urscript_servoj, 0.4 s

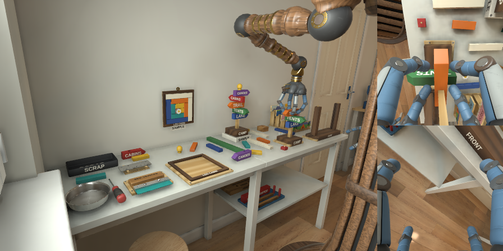R joints 60 -17 14 116 43 -92 14, 324 -542 819, 63 9 -77, 12 -99 -1, 195, tips 0 -110 179, 109 0 179, 0 109 179, -109 0 179. L joints 7 98 -115 110 86 -64 -22, 519 -118 1036, 6 -1 -100, 57 82 3, 60, tips 0 40 179, 40 -1 178, 0 -40 178, -40 1 179. Torso joints 474. Base. Camera -489 990 1309, 89 -37 -26, -39 -92 1
servoj([1.0468, -0.2897, 0.2518, 2.0164, 0.7541, -1.5986, 0.2411]) # right
rq_move(0) # right
set_thumb([0.000, -0.110, 0.179]) # right
set_index([0.109, 0.000, 0.179]) # right
set_middle([0.000, 0.109, 0.179]) # right
set_ring([-0.109, 0.000, 0.179]) # right
servoj([0.1252, 1.7179, -2.0002, 1.9149, 1.4953, -1.1182, -0.3827]) # left
rq_move(176) # left
set_thumb([0.000, 0.040, 0.179]) # left
set_index([0.040, -0.001, 0.178]) # left
set_middle([0.000, -0.040, 0.178]) # left
set_ring([-0.040, 0.001, 0.179]) # left
set_torso([0.474])
set_base([0.000, 0.000, 0.0000])

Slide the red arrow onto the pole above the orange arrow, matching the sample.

servoj([1.0467, -0.2912, 0.2512, 2.0171, 0.7540, -1.5971, 0.2408]) # right
servoj([0.2102, 1.7852, -1.9592, 2.0000, 1.5188, -1.1403, -0.3367]) # left
rq_move(174) # left
set_thumb([0.000, 0.041, 0.179]) # left
set_index([0.041, -0.001, 0.178]) # left
set_middle([0.000, -0.041, 0.179]) # left
set_base([0.000, 0.000, -0.0001])
